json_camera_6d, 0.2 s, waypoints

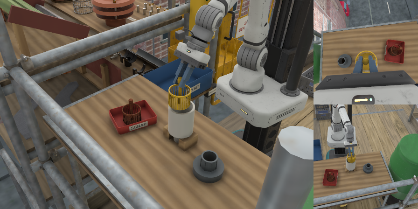R 76 -74 1027, -39 88 27, -63 -47 62, 17. Camera 866, -1 -79 -61
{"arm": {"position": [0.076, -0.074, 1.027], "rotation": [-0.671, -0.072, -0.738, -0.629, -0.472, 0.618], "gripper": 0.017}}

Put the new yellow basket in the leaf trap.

{"arm": {"position": [0.085, -0.076, 1.041], "rotation": [-0.673, -0.067, -0.737, -0.629, -0.473, 0.617], "gripper": 0.000}}
